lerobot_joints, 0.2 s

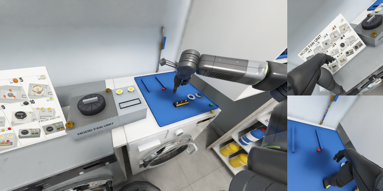R joints 134 64 -120 114 68 -88 92, 492 -375 110, 0 0 -100, 69 -72 0, 59, tips 15 10 125, 24 83 125, 6 84 126, -9 40 66, -21 39 60. L joints 125 100 -76 124 97 -92 20, 331 421 205, 0 0 -100, -100 9 0, 96, tips 15 12 123, 21 -106 124, 4 -106 125, -13 -107 122, -28 -104 102. Torso joints 205. Base. Head -20 35. Camera 140 -30 446, 69 -28 -67, -34 -94 5
{"right_j1.pos": 133.8, "right_j2.pos": 64.4, "right_j3.pos": -119.6, "right_j4.pos": 113.6, "right_j5.pos": 68.1, "right_j6.pos": -88.5, "right_j7.pos": 92.3, "right_grip.pos": 61, "right_thumb_x.pos": 14.5, "right_thumb_y.pos": 10.0, "right_thumb_z.pos": 124.8, "right_index_x.pos": 23.6, "right_index_y.pos": 83.5, "right_index_z.pos": 125.3, "right_middle_x.pos": 5.9, "right_middle_y.pos": 84.0, "right_middle_z.pos": 125.6, "right_ring_x.pos": -9.5, "right_ring_y.pos": 40.5, "right_ring_z.pos": 65.8, "right_little_x.pos": -21.3, "right_little_y.pos": 39.1, "right_little_z.pos": 59.6, "left_j1.pos": 124.8, "left_j2.pos": 100.2, "left_j3.pos": -75.6, "left_j4.pos": 123.6, "left_j5.pos": 97.0, "left_j6.pos": -91.8, "left_j7.pos": 19.7, "left_grip.pos": 100, "left_thumb_x.pos": 15.1, "left_thumb_y.pos": 12.0, "left_thumb_z.pos": 123.1, "left_index_x.pos": 21.1, "left_index_y.pos": -105.7, "left_index_z.pos": 124.2, "left_middle_x.pos": 4.0, "left_middle_y.pos": -106.2, "left_middle_z.pos": 125.3, "left_ring_x.pos": -12.5, "left_ring_y.pos": -106.9, "left_ring_z.pos": 121.5, "left_little_x.pos": -28.1, "left_little_y.pos": -104.4, "left_little_z.pos": 102.2, "t1.pos": 204.6, "forward.pos": 0.0, "left.pos": 0.0, "turn_left.pos": 0.0, "pan.pos": -20.1, "tilt.pos": 35.0}

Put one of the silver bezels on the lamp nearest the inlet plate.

{"right_j1.pos": 133.2, "right_j2.pos": 74.1, "right_j3.pos": -120.4, "right_j4.pos": 112.6, "right_j5.pos": 63.7, "right_j6.pos": -83.3, "right_j7.pos": 80.7, "right_grip.pos": 62, "right_thumb_x.pos": 14.6, "right_thumb_y.pos": 9.8, "right_thumb_z.pos": 124.8, "right_index_x.pos": 23.6, "right_index_y.pos": 83.7, "right_index_z.pos": 125.3, "right_middle_x.pos": 5.9, "right_middle_y.pos": 84.2, "right_middle_z.pos": 125.6, "right_ring_x.pos": -9.5, "right_ring_y.pos": 40.5, "right_ring_z.pos": 65.9, "right_little_x.pos": -21.3, "right_little_y.pos": 39.1, "right_little_z.pos": 59.8, "left_j1.pos": 124.8, "left_j2.pos": 100.1, "left_j3.pos": -75.6, "left_j4.pos": 123.6, "left_j5.pos": 97.0, "left_j6.pos": -91.8, "left_j7.pos": 19.8, "left_grip.pos": 100, "left_thumb_x.pos": 15.1, "left_thumb_y.pos": 12.0, "left_thumb_z.pos": 123.1, "left_index_x.pos": 21.1, "left_index_y.pos": -105.6, "left_index_z.pos": 124.2, "left_middle_x.pos": 4.0, "left_middle_y.pos": -106.2, "left_middle_z.pos": 125.3, "left_ring_x.pos": -12.5, "left_ring_y.pos": -106.9, "left_ring_z.pos": 121.5, "left_little_x.pos": -28.1, "left_little_y.pos": -104.4, "left_little_z.pos": 102.2, "t1.pos": 204.6, "forward.pos": 0.0, "left.pos": -0.1, "turn_left.pos": 0.0, "pan.pos": -20.0, "tilt.pos": 35.0}
